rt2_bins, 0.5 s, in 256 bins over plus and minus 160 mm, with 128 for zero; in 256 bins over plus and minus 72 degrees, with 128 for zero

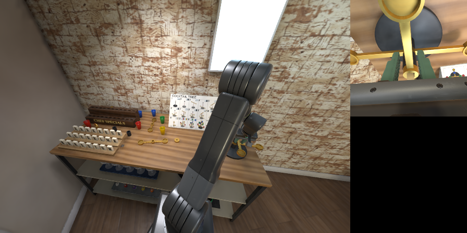R 498 -322 912, 31 -3 -95, 10 99 0, 29. Base. Head 9 36. Camera -82 12 1487, 80 12 -58, 15 -99 0

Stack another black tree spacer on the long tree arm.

0 109 136 153 128 129 128 138 128 128 128 128 128
